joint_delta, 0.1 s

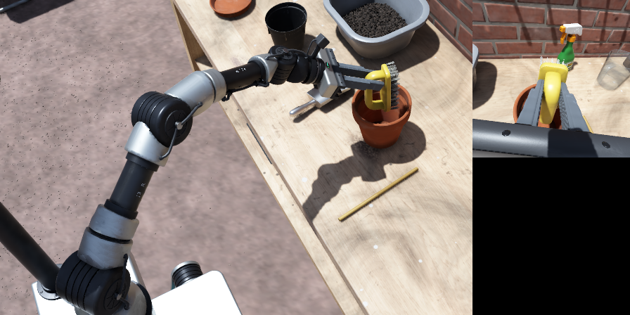R joints -36 57 -17 62 -60 29 -87, 819 240 393, 84 -21 -50, -25 -97 -1, 26. Torso joints 279. Camera 236 -700 1643, 12 58 -80, 90 -40 -16

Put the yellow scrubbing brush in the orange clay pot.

R477560454500481464576474
